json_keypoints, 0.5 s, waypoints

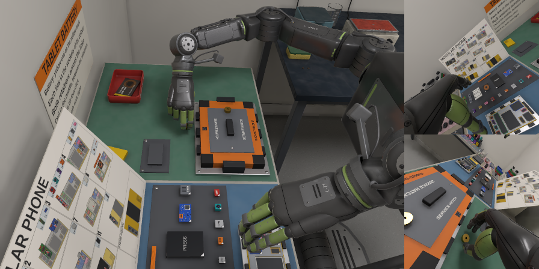R 554 -170 25, 0 0 -100, 1 100 0, 31, tips 15 24 124, 24 70 125, 6 70 125, -10 40 66, -21 40 59. L 409 296 248, 0 0 -100, -100 0 0, 96, tips 15 12 123, 21 -106 124, 4 -106 125, -13 -107 122, -28 -104 102. Base. Camera 575 534 710, -7 -68 -73, -100 3 7
{"right": {"points": [554.3, -170.1, 144.9, 554.1, -195.9, 25.0, 554.6, -144.6, 24.9], "thumb": [15.3, 23.7, 124.0], "index": [24.0, 70.2, 125.4], "middle": [5.9, 69.6, 125.3], "ring": [-10.0, 39.8, 66.1], "little": [-21.3, 39.6, 59.3]}, "left": {"points": [409.1, 296.3, 367.8, 351.0, 296.0, 247.8, 467.0, 295.9, 247.7], "thumb": [15.1, 12.0, 123.1], "index": [21.1, -105.7, 124.2], "middle": [4.0, -106.2, 125.3], "ring": [-12.5, -106.9, 121.5], "little": [-28.1, -104.4, 102.2]}, "base": [0.0, 0.0, 0.000]}

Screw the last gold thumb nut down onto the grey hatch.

{"right": {"points": [555.4, -170.4, 127.4, 555.1, -195.7, 7.4, 555.8, -144.6, 7.5], "thumb": [15.3, 23.5, 124.0], "index": [24.6, 70.0, 125.4], "ring": [-10.1, 39.8, 66.1], "little": [-21.0, 39.6, 59.4]}, "left": {"points": [409.6, 296.6, 367.5, 351.2, 296.7, 247.7, 467.2, 296.6, 247.3]}, "base": [0.8, -0.4, 0.000]}
